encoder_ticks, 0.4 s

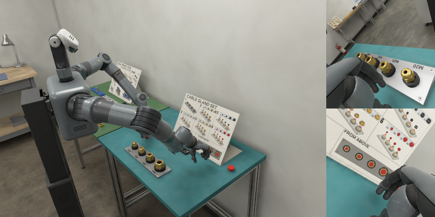R joints 71 73 -114 103 17 -28 99, 581 -279 79, -1 0 -100, 100 5 -1, 42, tips 17 17 123, 26 76 124, 6 76 124, -13 40 67. L joints 79 62 -119 101 -32 33 75, 411 103 87, 0 0 -100, 30 95 0, 34, tips 17 -22 124, 26 -72 124, 6 -72 124, -13 -40 67. Torso joints 803. Base. Camera -4 -1247 959, 34 82 -45, 90 -43 -9
2854,2883,749,3223,2242,1729,3176,42,17,17,123,26,76,124,6,76,124,-13,40,67,2946,2756,695,3192,1678,2422,2904,34,17,-22,124,26,-72,124,6,-72,124,-13,-40,67,803,0,0,2048

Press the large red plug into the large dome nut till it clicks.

2899,2795,704,3047,2372,1799,3155,42,17,17,123,26,76,124,6,77,124,-13,40,67,2918,2832,692,3228,1713,2314,2970,34,17,-22,123,26,-73,125,6,-72,124,-13,-40,67,803,0,0,2048
